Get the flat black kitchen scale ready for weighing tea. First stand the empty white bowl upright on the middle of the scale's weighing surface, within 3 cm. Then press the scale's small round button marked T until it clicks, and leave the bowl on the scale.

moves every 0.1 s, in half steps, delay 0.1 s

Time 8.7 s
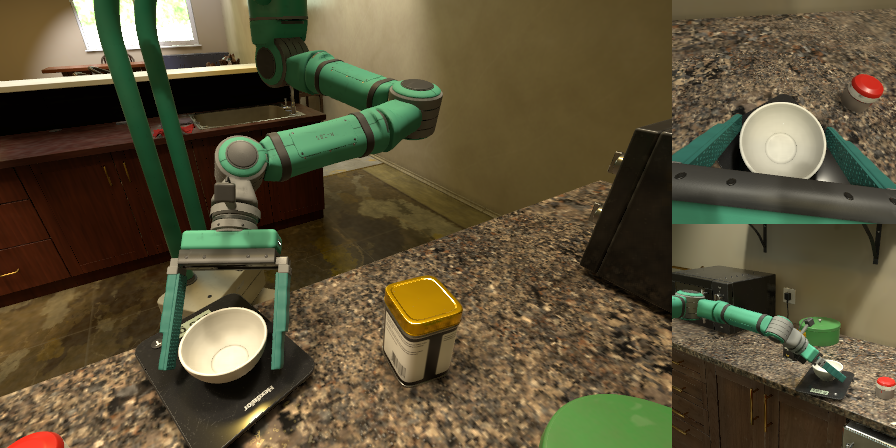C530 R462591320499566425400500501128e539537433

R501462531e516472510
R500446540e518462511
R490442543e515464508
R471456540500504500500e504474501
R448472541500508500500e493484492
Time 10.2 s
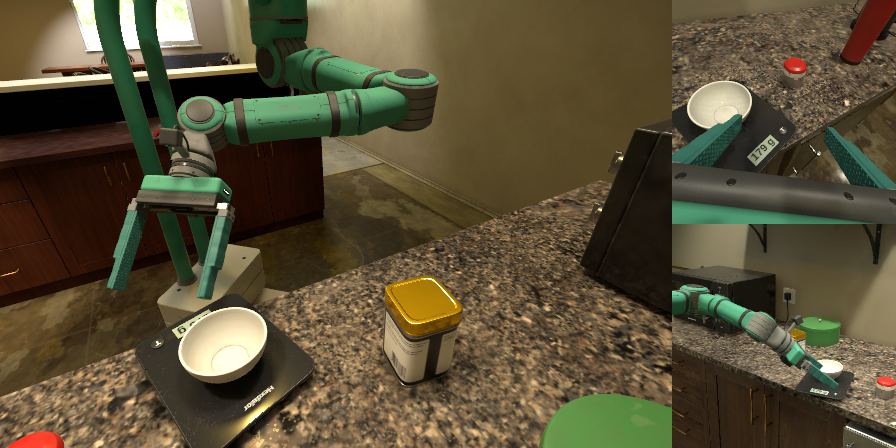C530 R435579343487565425401500517128e535531429

R498508488500500500460
R495516476500500500460
R494522473500500500460
R495524470500500500460
R496530472500500500460
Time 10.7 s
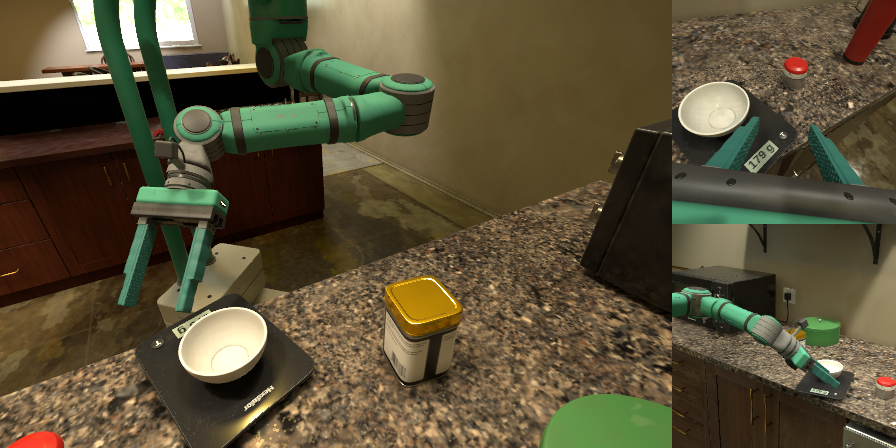C530 R434583338488565425401500516061e533533428

R494532479500500500460
R496534487500500500464e493516496
R498532492e496514501
R501524498
R500516500
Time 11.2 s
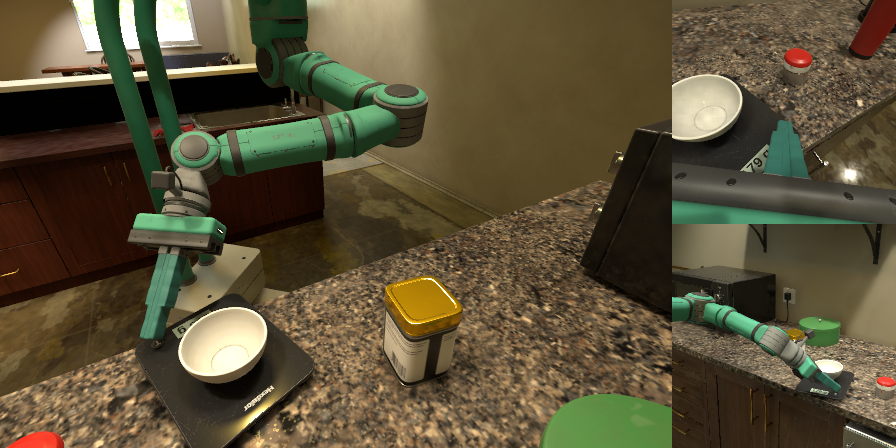C530 R433592333488565425401500517000e530538426

R502514499
R502512499
R501508502
hold
hold
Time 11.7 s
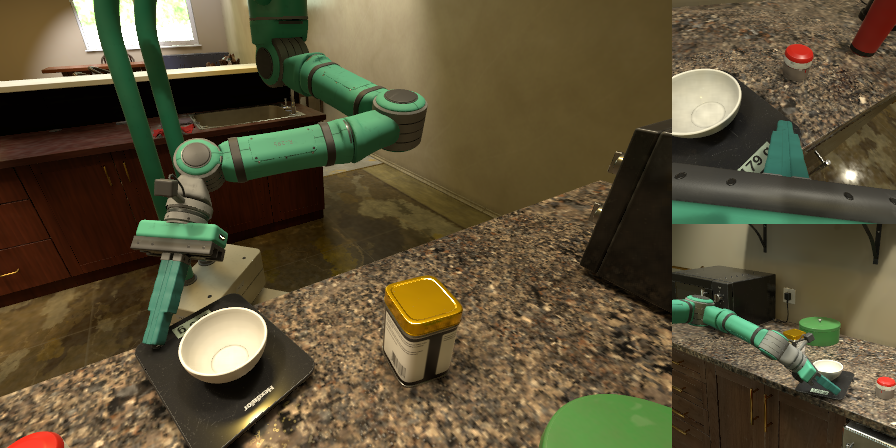C530 R433594333487564424401500517000e530541426

hold
R500488500
R501464502502500499540
R503440510500500500540e510458499
R504428520500500500540e515448502
R506426532500500500540e518450505
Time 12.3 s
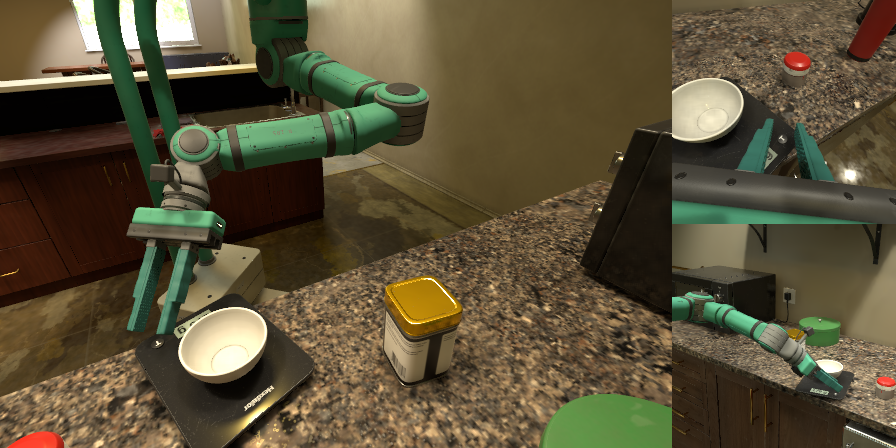C530 R433587334488564425401500516040e531536426

R506428540500500500540e520454511
R509430543502500499540e521456513
R508434541502500499529e518456511
R506446534e514464510
R504462526e511474507
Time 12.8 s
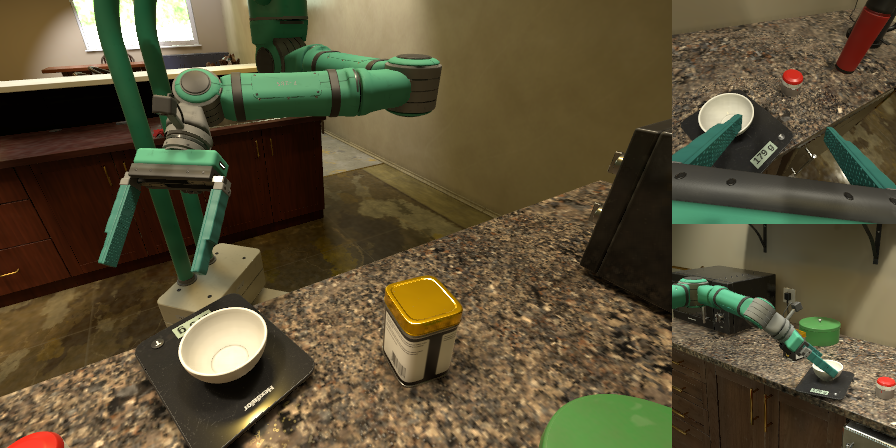C530 R435567345487565425401500517128e536523429

R502480514e506486505
R497494503e500494500
R500498500
hold
R504500499
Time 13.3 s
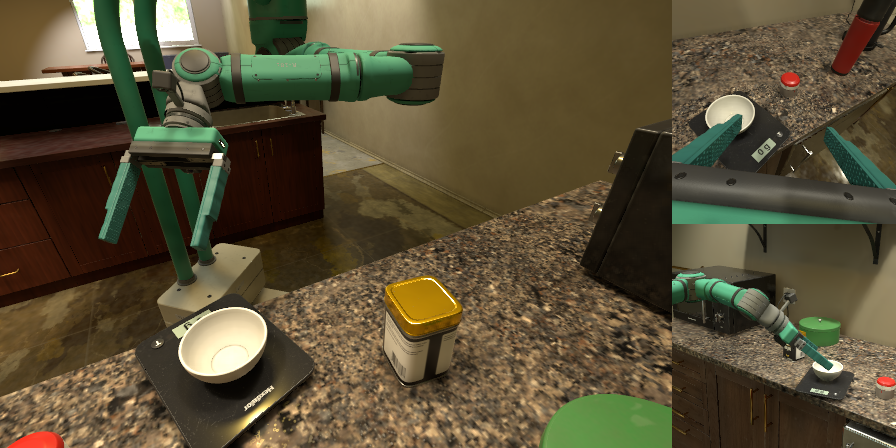C530 R435562349487565425401500517128e537519429

hold
R502500499
hold
R498500501
hold
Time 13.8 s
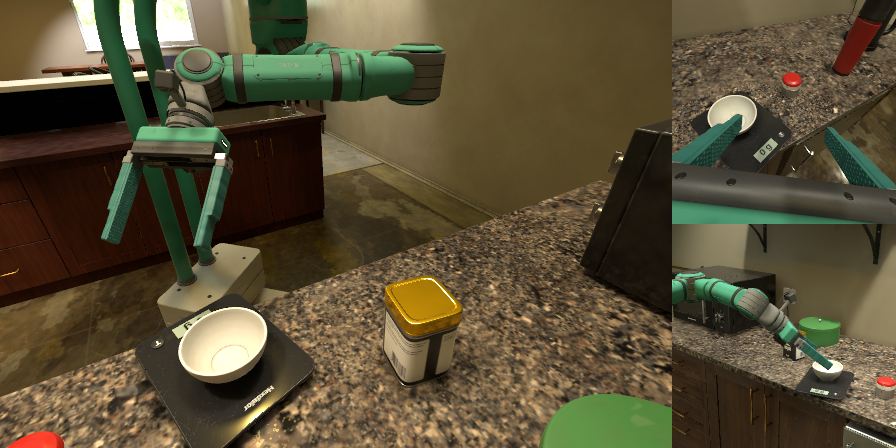C530 R436562348488565425401500516128e538519430

hold
hold
hold
hold
hold
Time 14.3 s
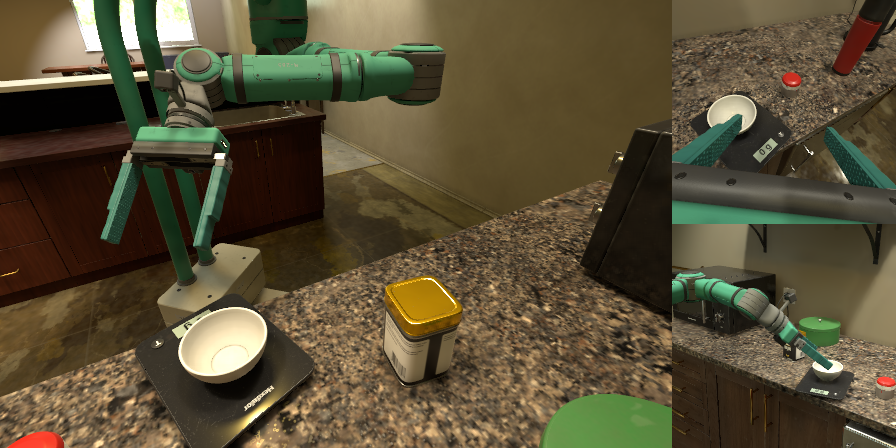C530 R436562348487565425401500517128e538520430

hold
hold
hold
hold
hold
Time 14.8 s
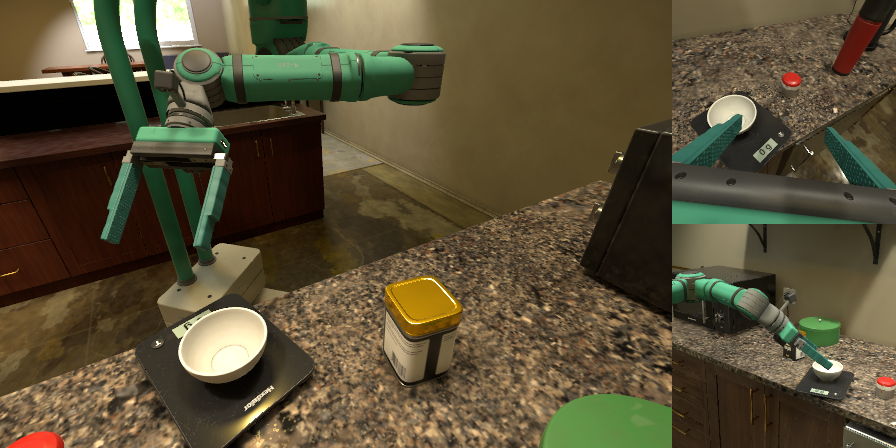C530 R436562348487565425401500517128e538520430

done
